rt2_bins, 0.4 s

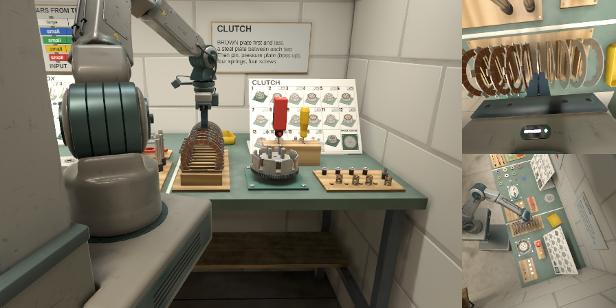R 604 53 908, 0 0 -100, 95 31 0, 1. Base. Camera -351 -319 1155, 91 27 -31, 29 -96 1

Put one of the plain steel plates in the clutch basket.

0 128 126 204 130 128 128 255 128 128 128
